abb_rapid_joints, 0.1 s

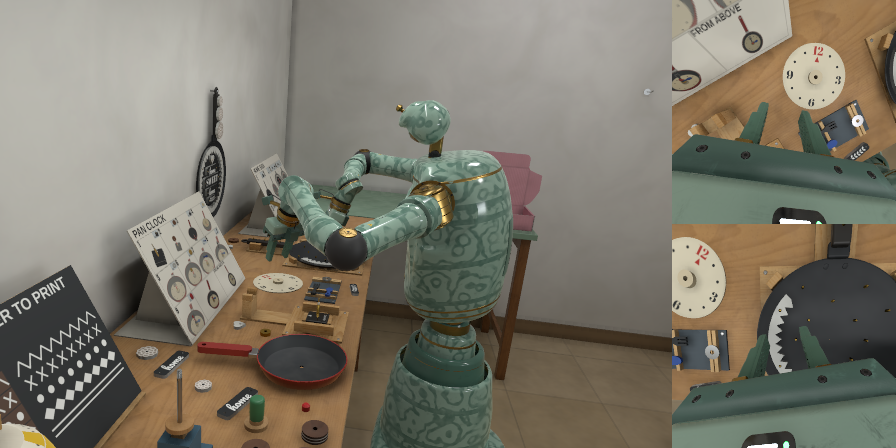R joints 104 29 -99 126 -143 95 52, 450 -55 89, 33 10 -94, 33 -95 1, 43. L joints 80 63 -60 121 -132 101 -12, 503 256 133, 27 -20 -94, -58 -81 1, 43. Torso joints 224. Base. Camera 57 1563 631, 20 -94 -28, -97 -23 8
T_ROB_R: MoveAbsJ [104.0,28.9,-98.5,126.0,-143.4,95.5,52.4], vmax, fine, tool0;
T_ROB_R: g_MoveTo 43.1;
T_ROB_L: MoveAbsJ [79.6,62.7,-60.1,120.6,-132.3,101.0,-12.5], vmax, fine, tool0;
T_ROB_L: g_MoveTo 43.4;
Set_torso [223.7];
Set_base [0.0,0.0,0.0];

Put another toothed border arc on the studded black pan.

T_ROB_R: MoveAbsJ [103.9,29.2,-98.3,126.1,-143.4,95.2,52.4], vmax, fine, tool0;
T_ROB_L: MoveAbsJ [79.7,62.6,-60.3,120.7,-132.7,101.1,-12.5], vmax, fine, tool0;
Set_base [13.4,-38.0,-1.2];
